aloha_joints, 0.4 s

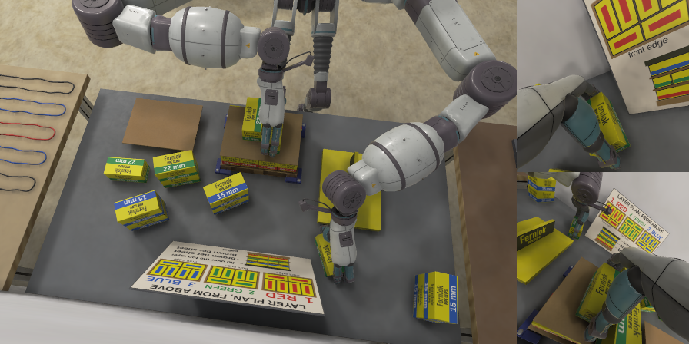R joints 130 53 -94 142 56 -90 92, 572 -118 151, 0 -1 -100, 100 -6 0, 119, tips 21 -18 150, 31 139 148, 6 131 154. L joints 122 28 -99 85 51 -73 84, 914 78 41, 1 0 -100, -95 -30 -1, 119, tips 21 17 150, 30 -132 152, 6 -124 154. Torso joints 315. Camera 1074 -135 1037, -38 -2 -93, -6 100 1
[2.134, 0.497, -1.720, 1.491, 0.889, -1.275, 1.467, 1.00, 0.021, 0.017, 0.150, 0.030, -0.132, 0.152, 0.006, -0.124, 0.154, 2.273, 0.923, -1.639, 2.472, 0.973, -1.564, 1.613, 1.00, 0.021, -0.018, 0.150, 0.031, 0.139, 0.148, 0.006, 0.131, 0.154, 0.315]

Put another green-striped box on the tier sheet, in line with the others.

[2.131, 0.495, -1.721, 1.485, 0.892, -1.273, 1.463, 0.90, 0.021, -0.019, 0.157, 0.030, -0.111, 0.157, 0.006, -0.114, 0.155, 2.302, 0.910, -1.590, 2.408, 1.138, -1.563, 1.552, 1.00, 0.022, -0.021, 0.148, 0.030, 0.141, 0.147, 0.006, 0.138, 0.150, 0.315]
